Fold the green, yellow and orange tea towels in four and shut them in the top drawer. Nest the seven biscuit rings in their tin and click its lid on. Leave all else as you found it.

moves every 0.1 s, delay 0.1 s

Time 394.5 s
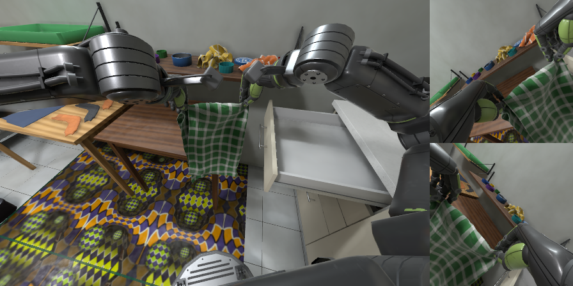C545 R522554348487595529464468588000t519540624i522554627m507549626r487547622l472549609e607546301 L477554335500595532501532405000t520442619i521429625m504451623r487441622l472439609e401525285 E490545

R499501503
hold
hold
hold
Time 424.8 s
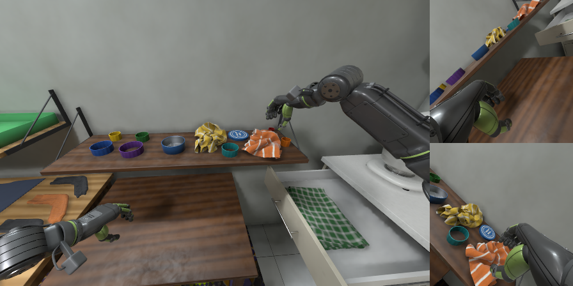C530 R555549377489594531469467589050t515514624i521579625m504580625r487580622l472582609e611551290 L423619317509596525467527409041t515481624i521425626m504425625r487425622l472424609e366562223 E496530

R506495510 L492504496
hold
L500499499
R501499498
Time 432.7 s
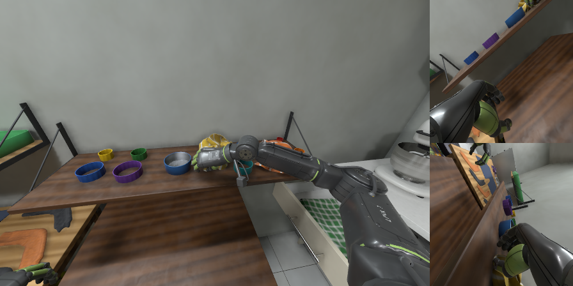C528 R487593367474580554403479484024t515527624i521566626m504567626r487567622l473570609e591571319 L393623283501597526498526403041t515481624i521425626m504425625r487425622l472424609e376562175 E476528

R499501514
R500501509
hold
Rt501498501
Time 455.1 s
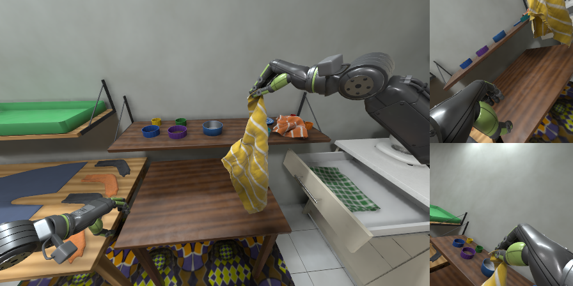C532 R529524357441568543469432566000t516543625i521552626m503546626r487547622l473548609e617552285 L422615316516596522472526407049t515485624i521421626m504421625r487421622l472419610e366561220 E494532

R501499498 L532469514496497489500
L533468515497497488500
L533468515497497488500
L532469514496497489500
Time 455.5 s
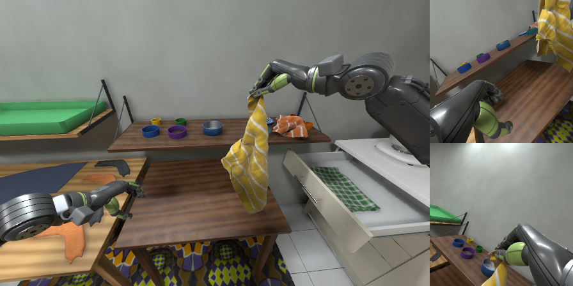C532 R529524357441568543469432566000t516543625i521552626m503546626r487547622l473548609e617552285 L437602322531593518481525405050t515486624i521421626m504421625r487420622l472419610e366560231 E494532

L533468514496497489500
L533469514497497488500e507490531
L532469515497497488500
L532469514496497488500
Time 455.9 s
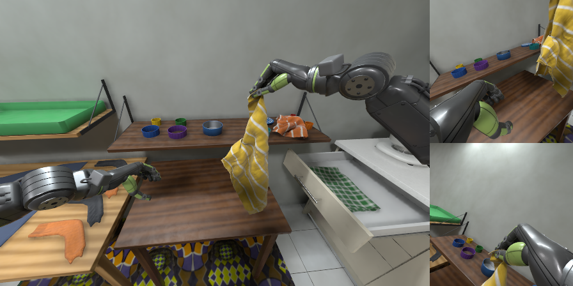C532 R529524357441568543469432566000t516543625i521552626m503546626r487547622l473548609e617552285 L452589328546587514489522403051t515486624i521421626m504420625r487420622l472419610e368557245 E494532

L532469514496497488500
L533468514497497488500
L532469514497497489500
L530472513497497490500
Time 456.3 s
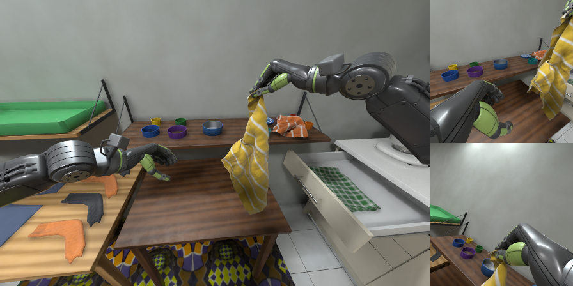C532 R529524357441568543469432566000t516543625i521552626m503546626r487547622l473548609e617552285 L464577334559580512496518402051t515486624i521421626m504420625r487420622l472419610e373553259 E494532

L527475511497497490500
L521479509498498492500
L515484506499498494500e510493513
L507491502499499497500
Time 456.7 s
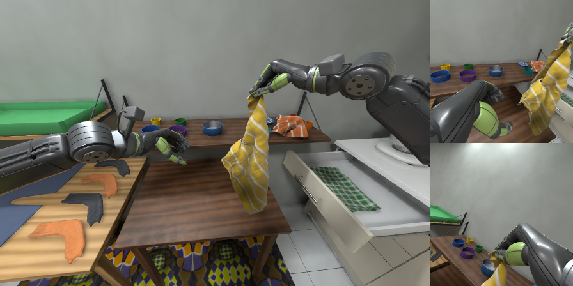C532 R529524357441568543469432566000t516543625i521552626m503546626r487547622l473548609e616552285 L477565340570571511502513401051t515486624i521421626m504420625r487420622l472419610e379550269 E494532

L502496499
L499499499
hold
hold
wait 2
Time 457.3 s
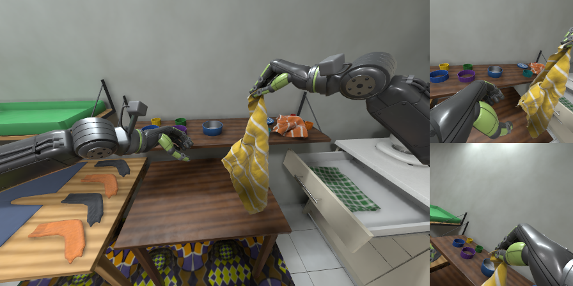C532 R529524357441568543469432566000t516543625i521552626m503546626r487547622l473548609e617552285 L479564340571570511503512401051t515486624i521421626m504420625r487420622l472419610e380548270 E494532

L498499498
hold
hold
hold
L505502502500499499500
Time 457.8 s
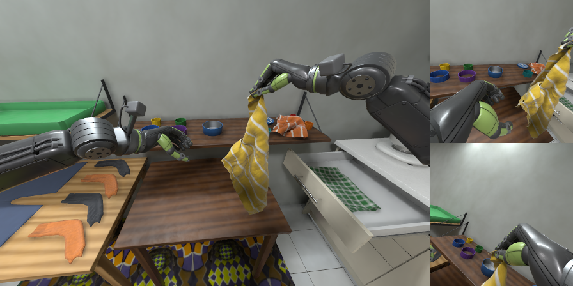C532 R529524357441568543469432566000t516543625i521552626m503546626r487547622l473548609e617552285 L478564340571570511503512401051t515486624i521421626m504420625r487420622l472419610e380548270 E494532

L510504505
L515507508499498499500
L518509510499497499500
L521511512498497499500
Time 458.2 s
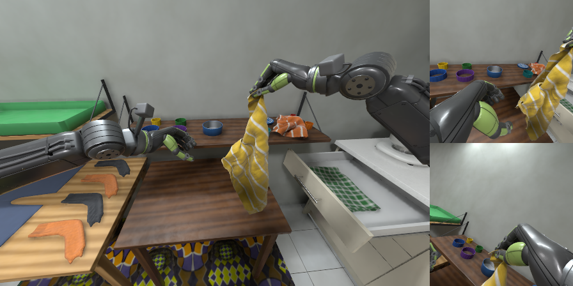C532 R529524357441568543469432566000t516543625i521552626m503546626r487547622l473548609e617552285 L481565342571569511504512401051t515486624i521421626m504420625r487420622l472419610e383549274 E494532

L522511513498496499500
L523511513499496498500
L523511513499497498500e521506520
L523512512498497499500e522503519
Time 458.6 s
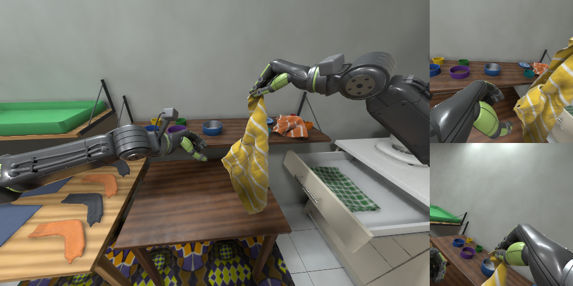C532 R529524357441568543469432566000t516543625i521553626m503546626r487547622l473548609e616552285 L492571349572568513510509401051t515486624i521421626m504420625r487420622l472419610e391552283 E494532

L523513510499497499500
L522516508499498499500
L521517506
L520516504500499499500
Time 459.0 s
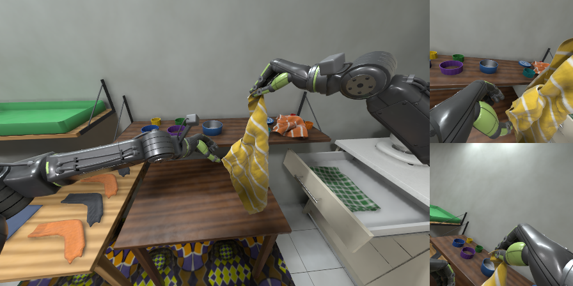C532 R529524357441568543469432566000t516543625i521553626m503546626r487547622l473548609e616552285 L502577354573567514514506401051t515486624i521421626m504420625r487420622l472419610e400554291 E494532

L518514502
L513512502
L509509501
L504504500
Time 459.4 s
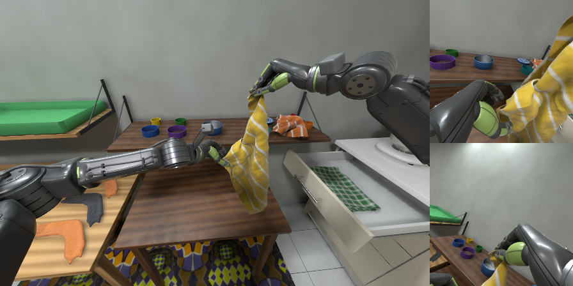C532 R529524357441568543469432566000t516543625i521553626m503546626r487547622l473548609e616552285 L510584356573566515515506401051t515486624i521421626m504420625r487420622l472419610e407559295 E494532

hold
L499499498
hold
Lt500495500i500505500m500505500r500505500l500504500
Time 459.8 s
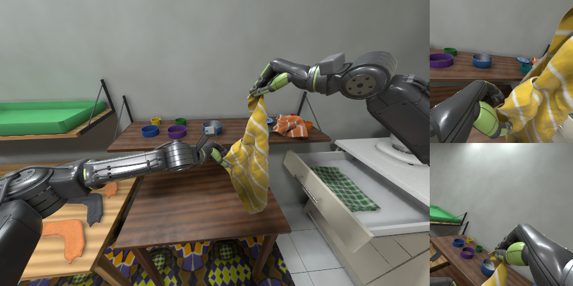C532 R529524357441568543469432566000t516543625i521553626m503546626r487547622l473548609e616552285 L511585356573566515515506401051t515486624i521421626m504420625r487420622l472419610e408560295 E494532

hold
Lt500495500i500506500m500505500r500505500l500504500
Lt500496500i500506500m500505500r500505500l500504500
Lt500496500i500506500m500505500r500505500l500504500
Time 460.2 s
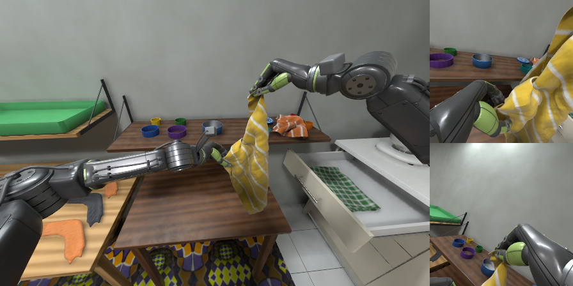C532 R529524357441568543469432566000t516543625i521553626m503546626r487547622l473548609e616552285 L511585356573566515515506401040t515481624i521427626m504426625r487426622l472423610e408561295 E494532

Lt500496500i500506500m500505500r500505500l500504500
Lt500496500i500506500m500505500r500505500l500504500
Lt500495500i500506500m500505500r500505500l500505500
Lt500495500i500506500m500505500r500506500l501505500
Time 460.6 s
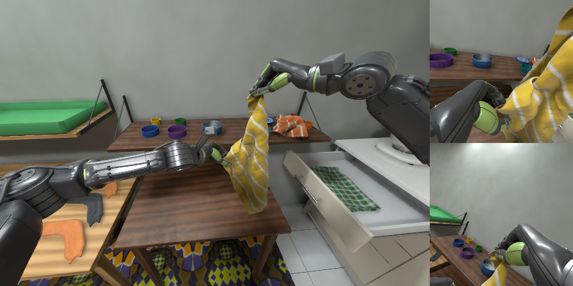C532 R529524357441568543469432566000t516543625i521553626m503546626r487547622l473548609e616552285 L511585356573566515515506401028t515476625i521434626m504433625r487432622l472429610e408561295 E494532

Lt500495500i500506500m500505500r500506500l501506500
Lt500495500i500507500m500505500r500506500l500506500
Lt500495500i500507500m500505500r500506500l500506500
Lt500495500i500507500m500505500r500506500l500506500
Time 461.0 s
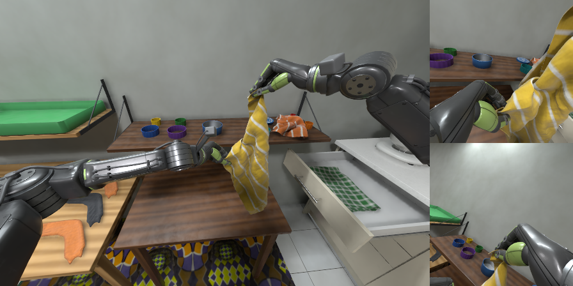C532 R529524357441568543469432566000t516543625i521553626m503546626r487547622l473548609e616552285 L511585356573566515515506401015t515470625i521442626m504439625r487440622l472436610e408561295 E494532

Lt499495500i500507499m500505500r500506500l500506500
Lt499495500i500508499m500505500r500506500l500506500
Lt500494500m500505500r500506500l500506500
Lt500494500i500504499m500505500r500506500l500506500
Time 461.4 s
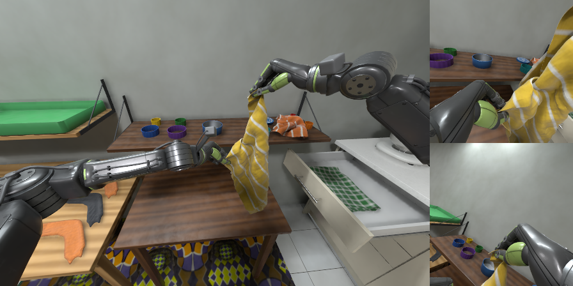C532 R529524357441568543469432566000t516543625i521553626m503546626r487547622l473548609e616552285 L511585356573566515515506401003t515465625i521450626m504445626r487448622l472444610e408561295 E494532

Lt500492499m500506500l500506500
Lt500497499i500502499m500506499
Lt501488497i499506498m500503498
Lt502476491i498513495m500506496
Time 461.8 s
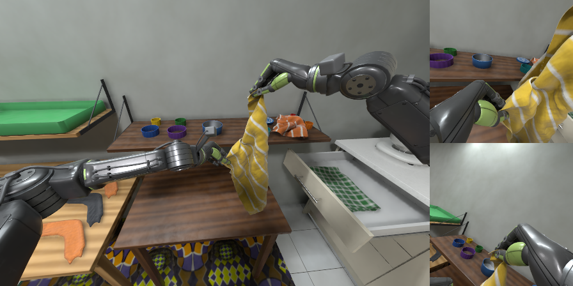C532 R529524357441568543469432566000t516543625i521553626m503546626r487547622l473548609e616552285 L511585356573566515515506401000t515465626i522450626m504449627r487452622l472450610e408561295 E494532

Lt504465484i497519491m501509494
Lt505463482i497521490m501510494
hold
Lt504464482
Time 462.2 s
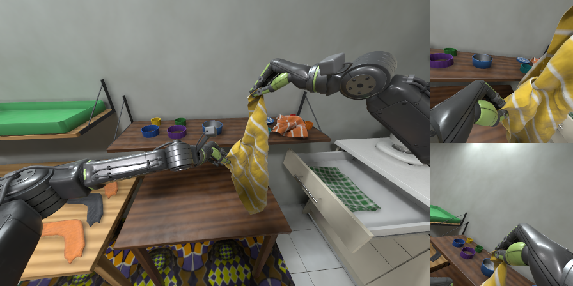C532 R529524357441568543469432566000t516543625i521553626m503546626r487547622l473548609e616552285 L511585356573566515515506401000t515462625i522450626m505448626r487453622l472451610e408561295 E494532

hold
hold
hold
hold
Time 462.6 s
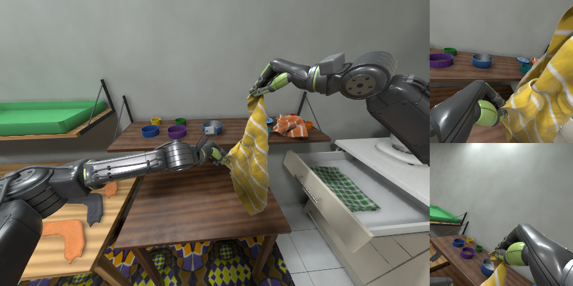C532 R529524357441568543469432566000t516543625i521553626m503546626r487547622l473548609e616552285 L511585356573566515515506401000t513460625i522450626m504447626r487453622l472451610e408561295 E494532

hold
hold
hold
hold
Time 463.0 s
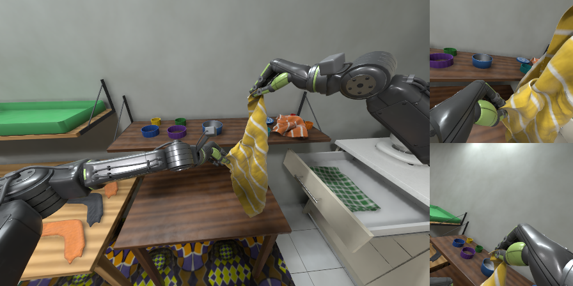C532 R529524357441568543469432566000t516543625i521553626m503546626r487547622l473548609e616552285 L511585356573566515515506401000t513460625i522450626m504447626r487453622l472451610e408561295 E494532

hold
hold
hold
hold
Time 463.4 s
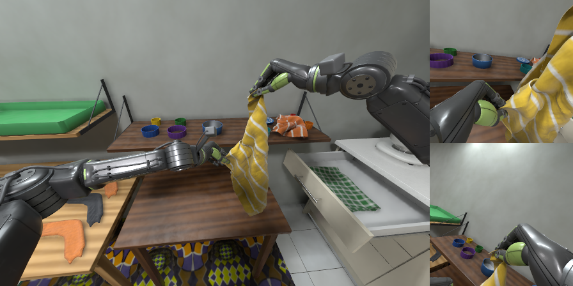C532 R529524357441568543469432566000t516543625i521553626m503546626r487547622l473548609e616552285 L511585356573566515515506401000t513460625i522450626m504447626r487453622l472451610e408561295 E494532

hold
hold
hold
hold
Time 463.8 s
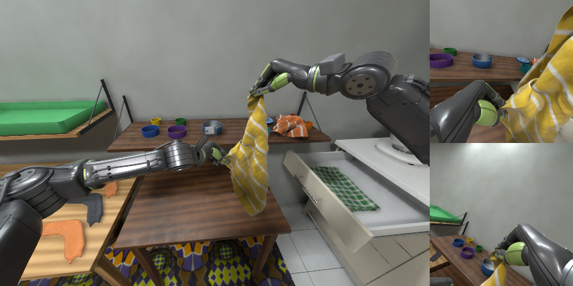C532 R529524357441568543469432566000t516543625i521553626m503546626r487547622l473548609e616552285 L511585356573566515515506401000t513460625i522450626m504447626r487453622l472451610e408561295 E494532

hold
hold
R498501498500500499500 L493497498501500502500e497493499
R497503497500501498500 L487494497501500504500
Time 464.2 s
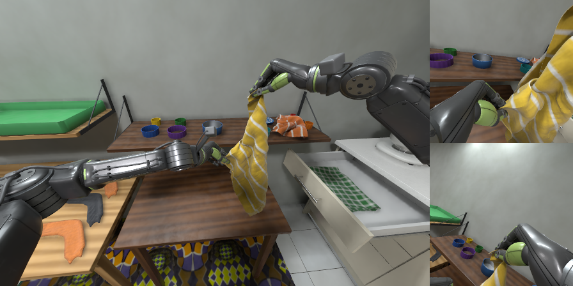C532 R529524357441568543469432566000t516543625i521553626m503546626r487547622l473548609e616552285 L511585356573566515515506401000t513460625i522450626m504447626r487453622l472451610e408561295 E494532

R496505496499503498500 L480492496501500506500
R495507496498504497500 L475491494501500508500
R495508496498504496500 L472489494501500510500
R495508495498504496500 L470488494501500510500
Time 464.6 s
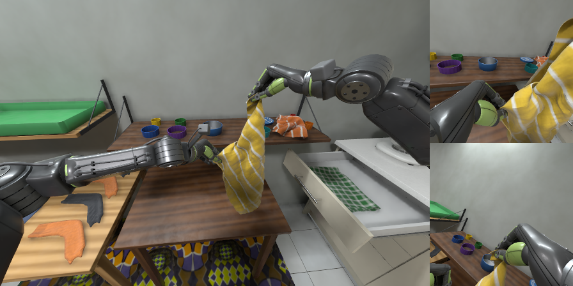C532 R528528356445571544470434569000t516543625i521553626m503546626r487547622l473548609e616552285 L502583355566573516514509401000t513460625i522450626m504447626r487453622l472451610e403556293 E494532

R496509495498504496500 L470488494502500510500e485480487
R495510495498505496500e499496501 L470487494502500510500
R495510495498505496500 L471485494502500511500
R495510495498505496500 L472484493502501511500
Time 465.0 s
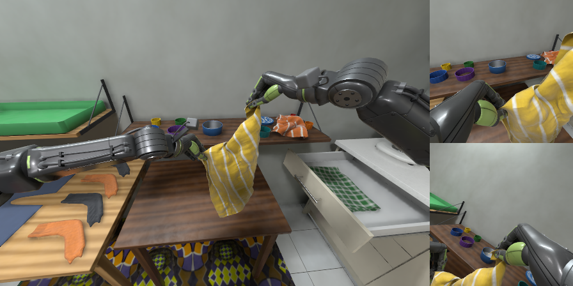C532 R526532354452575545471438573000t516543625i521553626m503546626r487547622l473548609e616551285 L489578353554582519513514402000t513460625i522450626m504447626r487453622l472451610e396547287 E494532

R496512496498505496500 L473482493503501511500
R496512496498506496500 L475480494504501511500
R496513496498506496500 L478479493504501511500
R496513496498506496500 L480478493504501510500
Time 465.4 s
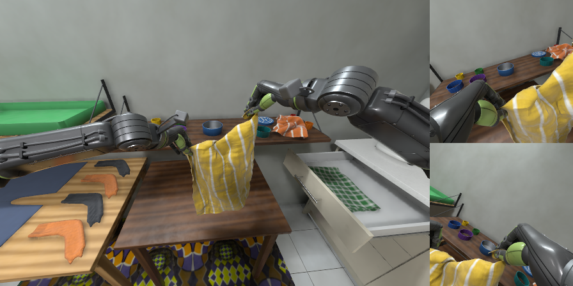C532 R525538353461579546474442577000t516543625i521553626m503546626r487547622l473548609e615550287 L477570351540589522509520402000t513460625i522450626m504446626r487453622l472451610e392541281 E494532

R497513496498506495500 L480477494504501510500
R497513496498506495500 L480477494504501511500
R497513496498506496500 L480478493504501511500e496485488
R496513496498505496500 L481478493505501510500
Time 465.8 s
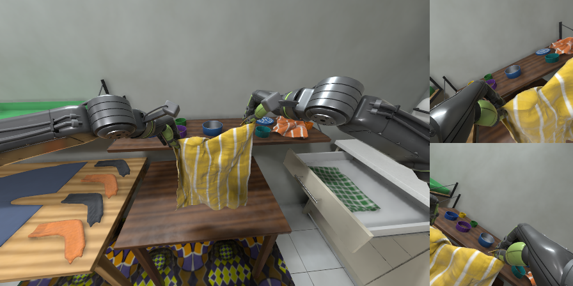C532 R525544352469583547477445580000t516543625i521553626m503546626r487547622l473548609e613550289 L469562349528592526504526404000t513460624i522450626m504446626r487453622l472451610e389536276 E494532

R497512497498505496500 L483479494504501510500
R497511497498505496500 L484481495503500509500
R498509497499504497500 L487485496503500507500
R499506497499503498500 L491489496502500505500
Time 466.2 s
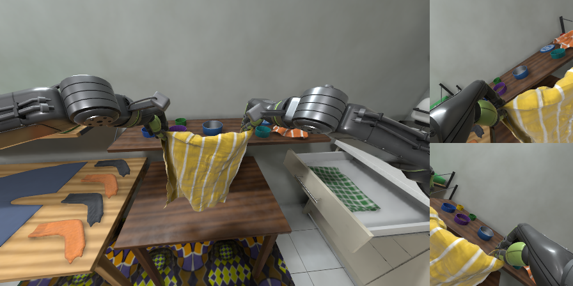C532 R524550352478586547481449584000t516543625i521553626m503546626r487547622l473548609e610549292 L460553347513594532499533406000t513460624i522450626m504447626r487453622l472451610e387531271 E494532

R499503498 L495494497
L498497498501500501500
hold
hold
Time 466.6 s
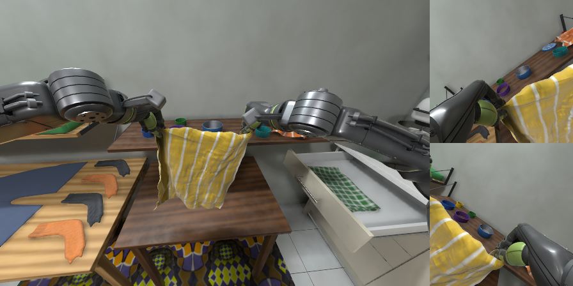C532 R523551351480586547482450585000t516543625i521553626m503546626r487547622l473548609e609549293 L459551346509594534497534406000t513460624i522450626m504447626r487453622l472451610e386530270 E494532

hold
hold
hold
R500499498
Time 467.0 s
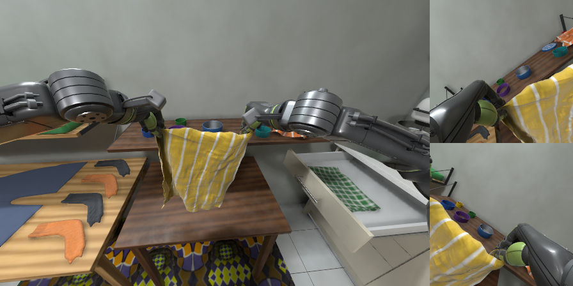C532 R523551351480586547482450585000t516543625i521553626m503546626r487547622l473548609e609549293 L459551346509594534497534406000t513460624i522450626m504447626r487453622l472451610e386530270 E494532

hold
hold
hold
hold
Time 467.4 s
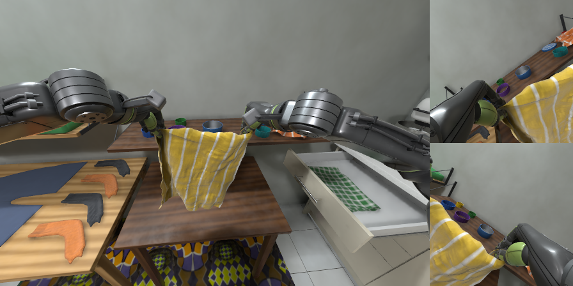C532 R523551351480586547482450585000t516543625i521553626m503546626r487547622l473548609e609549293 L459551346509594534497534406000t513460624i522450626m504446626r487453622l472451610e386530270 E494532

hold
R500499493499500499500 L500498493499500500500
R501498486497500498500 L500498486499500501500
R502497479496500497500 L501498479499500501500
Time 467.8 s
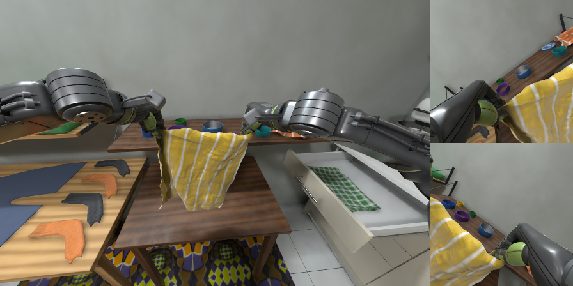C532 R523552350480587546482451585000t516543625i521553626m503546626r487547622l473548609e609549293 L459551345509594533497534406000t513460624i522450626m504446626r487453622l472451610e386529269 E494532

R502498474495500497500e501489496 L501499473498501502500
R502498471494500496500 L501498470498501502500e497493490
R503498470493500496500 L501498468497500503500
R502498469492500496500t500519493i499486495 L502499468497500503500
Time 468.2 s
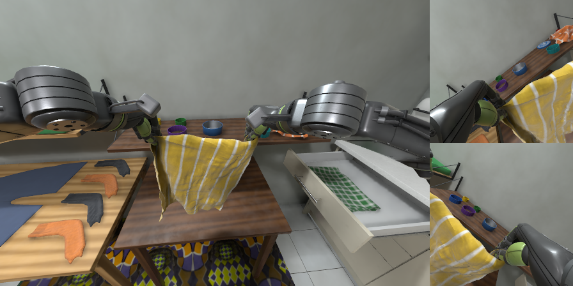C532 R525551340485590540479458588000t516543625i521553626m503546626r487547622l473548609e610545291 L459551335507595531496532405000t513460624i522450626m504446626r487453622l472451610e384528266 E494532

R503499469492500495500t500517493i499487495 L502500468497500502500
R502498471493499495500t501520492i499485495m501495497 L501499471497500502500
R502498474495499496500t501523490i499483493m501494496 L501498474498500502500
R502498479496500497500t500517493i499487495m501496497 L501498478498501502500
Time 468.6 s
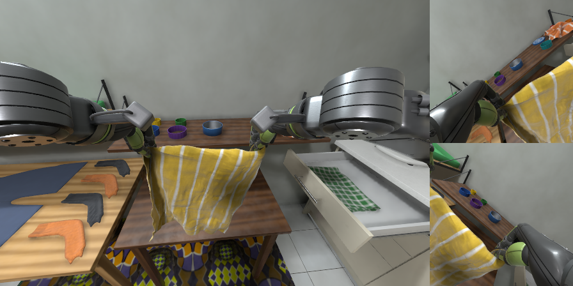C532 R526552326491595529476470592000t517544625i522553626m503546626r487547622l473548609e609541291 L459551321503596527495528404000t513460624i522450626m504446626r487453622l472451610e383526262 E494532

R502499484496500498500 L501499483
R501499492i493490496 L500499491499500501500
Rt500516494
R500499499t500516494
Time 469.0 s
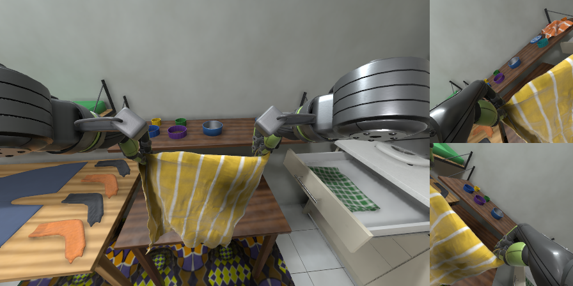C532 R527551321493597525476474593000t517544625i523552626m503547625r487547622l473548609e608538291 L460551315502597526494526404000t513460624i522450626m504446626r487453622l472451610e383524261 E494532

Ri497488495
hold
hold
L500499498
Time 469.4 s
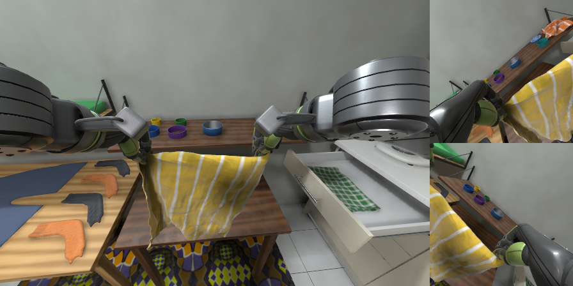C532 R527552321493597525476474593000t516545625i522553626m503547625r487547622l473548609e608538291 L459551315502597526494526404000t513460624i522450626m504446626r487453622l472451610e383524261 E494532

L501499498
hold
hold
hold
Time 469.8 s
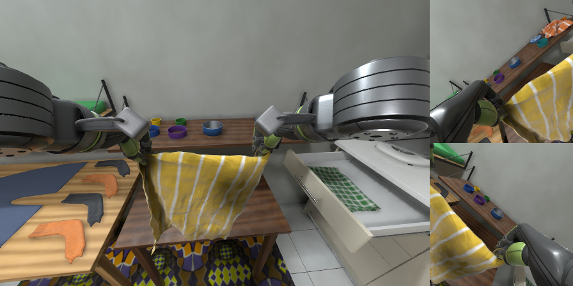C532 R527551321493597525476474593000t516545625i522553626m503547625r487547622l473548609e608538291 L460551315502597526494526404000t513460624i522450626m504446626r487453622l472451610e383524261 E494532

hold
R500502499e500502499 L500502498e500501497
R500509499e500509499 L500509498e500508497
R500517498e500518500 L500517499e500517499
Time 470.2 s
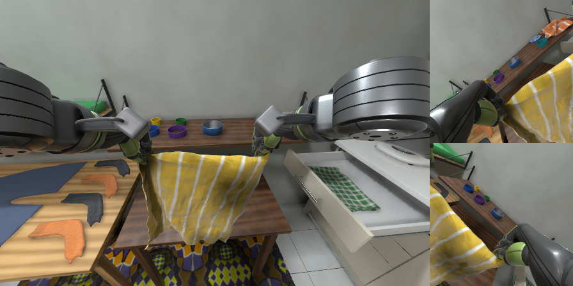C532 R527551321493597525475474593000t516545625i522553626m503547625r487547622l473548609e608537291 L460551315501597526494526404000t513460624i522450626m504446626r487453622l472451610e383523260 E494532

R500523498e500523501 L500523499e499523501
R500525499e500523500 L500524499e499523501
R500523500e500522500 L500522499e499522500
R500521499e500521500 L500521499e500522500
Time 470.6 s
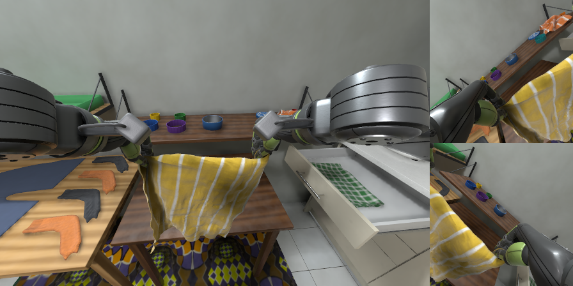C532 R527553321493597525476474593000t516545625i522553626m503547625r487547622l473548609e609537291 L460553315502597526494526404000t513460624i522450626m504446626r487453622l472451610e383523260 E494532

R500519499e500521500 L500520499e500522500
R500519499e500521500 L500520499e500522500
R500520499e499522500 L500519499e500522500
R500518499e499520501 L500517499e500521499
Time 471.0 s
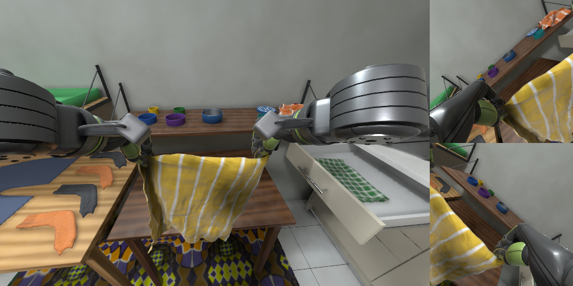C532 R527553321493597525476474593000t516545625i522553626m503547625r487547622l473548609e609537291 L460553315502597526494526404000t513460624i522450626m504446626r487453622l472451610e383523261 E494532

R500511499e498516500 L500511499e501516499
R500504498
hold
hold
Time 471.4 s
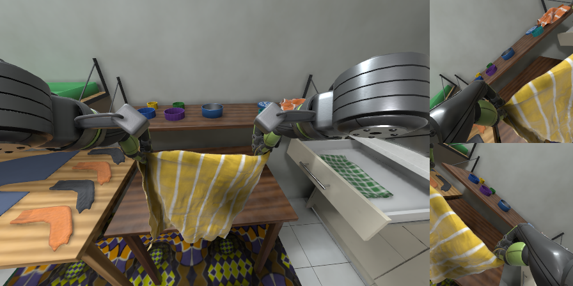C532 R527551321493597525476474593000t516545625i522553626m503547625r487547622l473548609e608538291 L460550315502597526494526404000t513460624i522450626m504446626r487453622l472451610e383523260 E494532

hold
hold
hold
hold
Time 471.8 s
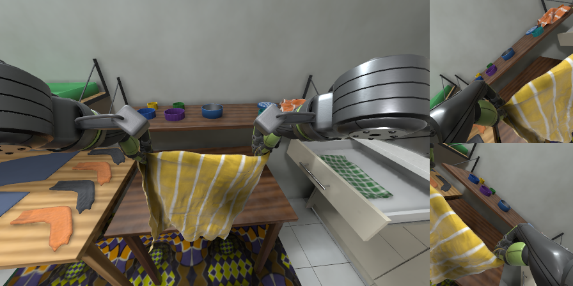C532 R527551321493597525475474593000t516545625i522553626m503547625r487547622l473548609e608538291 L460551315502597526494526404000t513460624i522450626m504446626r487453622l472451610e383523260 E494532

R501506500 L500507499
R501515501 L500516500
R500524502 L499525502
R500529504 L499530505
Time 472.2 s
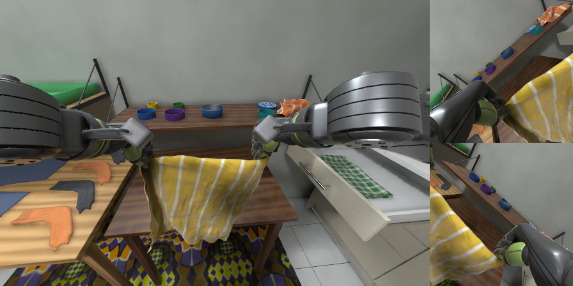C532 R527556321493597525476474593000t516545625i522553626m503547625r487547622l473548609e609540291 L460555316502597526494526404000t513460624i522450626m504446626r487453622l472451610e383524261 E494532

R500531510501500500500 L498532510
R499532517502500500500 L498533516502500500500
R499532521502500500500 L498532521e499515510
R499531523502500501500t501517493i498486495 L498531523502500500500
